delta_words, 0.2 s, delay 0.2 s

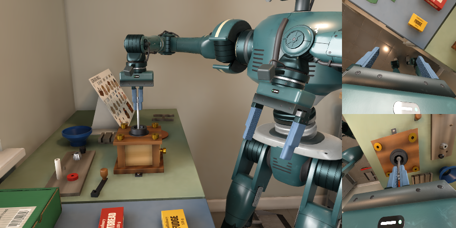R -115 230 891, -1 100 0, -100 -1 -6, 6. L 197 212 513, -29 95 -12, -39 0 92, 102. Base. Camera 444, 0 28 96, 100 0 0

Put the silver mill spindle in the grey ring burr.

R down 16 close 6 B500500500
